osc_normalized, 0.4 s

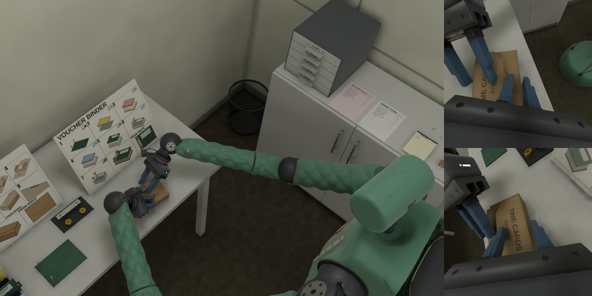R 905 76 57, 6 72 -69, 93 -28 -22, 50. L 835 115 54, -19 -68 -71, -84 49 -24, 18. Base. Camera 120 807 1848, 30 -49 -82, -80 -60 7

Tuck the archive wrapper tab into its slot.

[-0.008, 0.002, -0.001, 0.000, 0.000, 0.000, 0.08, 0.035, -0.012, -0.001, 0.000, 0.000, 0.000, 0.67, 0.000, 0.000, 0.000]
